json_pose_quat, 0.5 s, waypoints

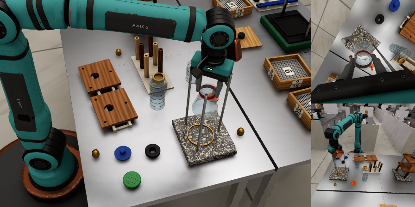R 516 -357 260, 0 0 -100, -49 87 0, 49. Base. Camera -37 -847 1008, 39 54 -75, 81 -59 0
{"arm": {"position": [0.516, -0.357, 0.260], "rotation": [0.001, 0.254, -0.967, 0.002], "gripper": 0.049}, "base": [0.000, 0.000, 0.000]}

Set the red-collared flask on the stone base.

{"arm": {"position": [0.516, -0.356, 0.149], "rotation": [0.001, 0.253, -0.967, 0.003], "gripper": 0.038}}
